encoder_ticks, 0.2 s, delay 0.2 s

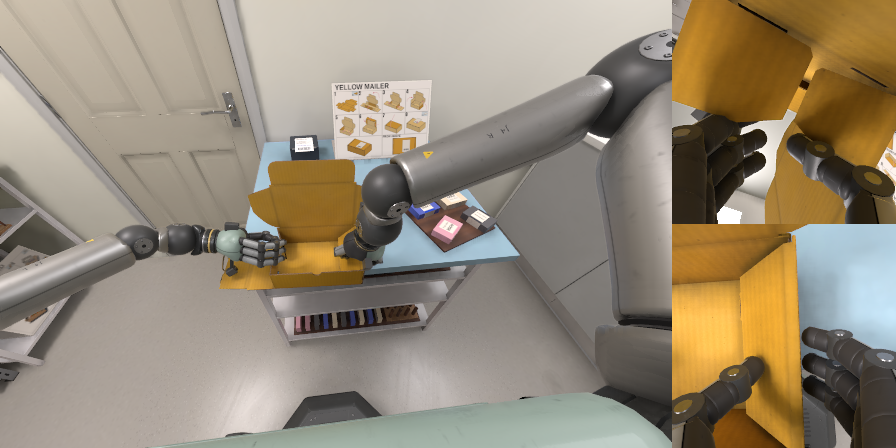R joints 116 26 -118 130 -64 -14 -78, 474 -97 55, 38 4 -92, -2 -100 -5, 30, tips 0 -25 144, 23 23 146, 0 23 146, -23 22 146. L joints 62 61 -82 100 -23 44 -17, 511 103 74, 0 -97 -23, 93 8 -36, 15, tips 0 11 140, 23 -25 147, 0 -22 146, -23 -22 146. Torso joints 684. Base. Head -6 47. Camera 130 -8 550, 68 -7 -73, -10 -99 0
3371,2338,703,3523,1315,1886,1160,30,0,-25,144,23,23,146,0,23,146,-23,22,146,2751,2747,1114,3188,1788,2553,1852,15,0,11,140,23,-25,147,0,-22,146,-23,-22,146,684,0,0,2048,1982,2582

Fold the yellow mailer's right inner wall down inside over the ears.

3368,2153,652,3496,1224,1855,1346,23,0,-20,143,23,20,146,0,20,146,-23,20,146,2745,2745,1109,3179,1791,2550,1844,27,0,23,144,23,-22,146,0,-22,146,-23,-21,146,682,0,0,2048,1982,2582
